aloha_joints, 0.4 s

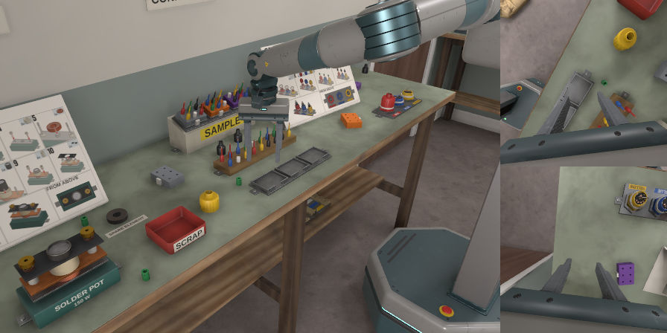R joints 98 53 -119 101 -89 67 -133, 590 -360 129, 0 0 -100, 0 100 0, 60. L joints 91 92 -114 100 86 -67 -42, 397 655 86, 0 -1 -100, 77 64 -1, 68. Torso joints 777. Base. Camera -267 1393 651, 60 -62 -52, -72 -70 0
[1.587, 1.608, -1.991, 1.738, 1.506, -1.172, -0.736, 0.53, 1.716, 0.926, -2.071, 1.766, -1.558, 1.177, -2.325, 0.47, 0.777, 0.000, 0.000, 0.000]

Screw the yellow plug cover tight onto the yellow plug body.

[1.529, 1.535, -1.969, 1.309, 1.689, -1.144, -0.539, 0.53, 1.715, 0.926, -2.071, 1.765, -1.559, 1.177, -2.325, 0.47, 0.778, 0.000, 0.000, 0.000]
